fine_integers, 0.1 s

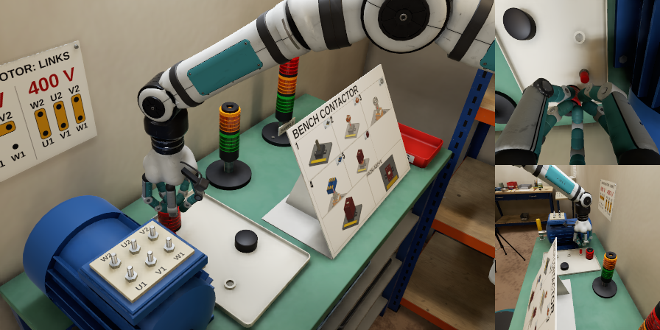R 713 241 109, 0 -1 -100, 89 46 -1, 16, tips 0 -19 143, 13 -4 143, 9 12 142, -8 12 143, -14 -5 142. Camera 191 695 737, 48 -64 -61, -78 -62 4
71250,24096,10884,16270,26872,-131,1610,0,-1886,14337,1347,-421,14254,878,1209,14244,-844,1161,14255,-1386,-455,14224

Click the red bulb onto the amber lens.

70798,25547,9651,15155,27502,-46,2557,0,-2382,14643,2273,-760,14632,1353,1913,14628,-1421,1877,14631,-2190,-690,14606
